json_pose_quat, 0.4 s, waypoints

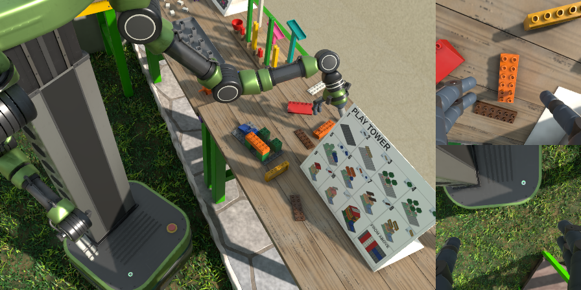R 72 -221 615, 0 0 -100, 100 0 0, 126, tips 0 -75 146, 12 74 147, -12 74 147. L 553 625 835, 0 0 -100, 97 -23 0, 85, tips 0 52 145, 12 -51 147, -12 -51 146. Base. Camera 823 -417 1942, -37 50 -79, 80 60 0
{"right": {"position": [0.072, -0.221, 0.615], "rotation": [0.001, -0.707, -0.707, 0.001], "gripper": 0.126, "thumb": [0.000, -0.075, 0.146], "index": [0.012, 0.074, 0.147], "middle": [-0.012, 0.074, 0.147]}, "left": {"position": [0.553, 0.625, 0.835], "rotation": [0.001, -0.786, -0.619, 0.000], "gripper": 0.085, "thumb": [0.000, 0.052, 0.145], "index": [0.012, -0.051, 0.147], "middle": [-0.012, -0.051, 0.146]}, "base": [0.000, 0.000, 0.000]}

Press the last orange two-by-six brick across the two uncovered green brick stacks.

{"right": {"rotation": [0.001, -0.707, -0.707, 0.000]}, "left": {"position": [0.551, 0.624, 0.800], "gripper": 0.061, "thumb": [0.000, 0.039, 0.145], "index": [0.012, -0.038, 0.147], "middle": [-0.012, -0.038, 0.146]}}
